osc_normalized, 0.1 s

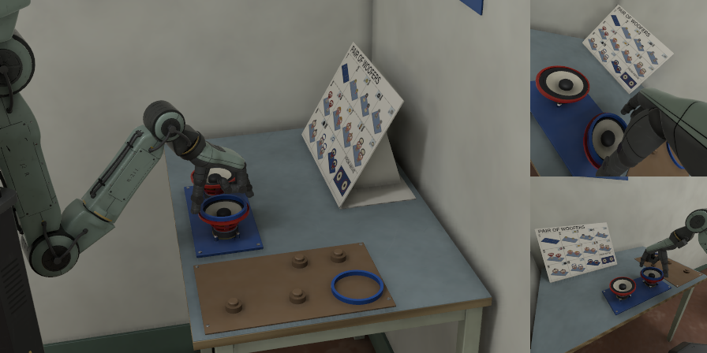R 422 -242 95, 0 0 -100, 79 -61 0, 79, tips 20 -11 148, 19 122 149, 8 52 89, -13 48 80. Base. Camera -947 -1022 999, 79 39 -48, 42 -91 -5

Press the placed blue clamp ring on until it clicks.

[0.000, 0.000, 0.000, 0.000, 0.000, 0.000, -0.37, 0.000, 0.000, 0.000, 0.000, 0.000, 0.000, 0.000, 0.000, 0.000, 0.000, 0.000, 0.000, 0.000, 0.000, 0.000]
